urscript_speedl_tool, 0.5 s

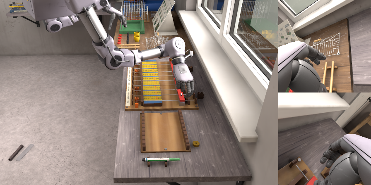R 210 667 1055, 0 100 0, 32 0 -95, 36, tips 15 21 124, 23 72 125, 5 72 125, -11 40 66, -27 38 59. L -150 553 1687, 0 100 0, -86 0 -51, 96, tips 15 12 123, 26 -105 124, 5 -106 125, -16 -106 122, -40 -102 103. Base. Camera 743, -1 53 85, 100 1 0

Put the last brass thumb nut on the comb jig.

speedl(in_tool([0.014, 0.110, -0.030, 0.02, 0.01, -1.36]), a=5) # right
rq_move(159) # right
set_thumb([0.000, 0.000, 0.000]) # right
set_index([0.000, 0.000, 0.000]) # right
set_middle([0.000, 0.000, 0.000]) # right
set_ring([0.000, 0.000, 0.000]) # right
set_little([0.000, 0.000, 0.000]) # right
speedl(in_tool([0.000, 0.000, 0.000, 0.00, 0.00, 0.00]), a=5) # left
rq_move(0) # left
set_thumb([0.000, 0.000, 0.000]) # left
set_index([0.000, 0.000, 0.000]) # left
set_middle([0.000, 0.000, 0.000]) # left
set_ring([0.000, 0.000, 0.000]) # left
set_little([0.000, 0.000, 0.000]) # left
set_base([0.000, 0.000, 0.000])
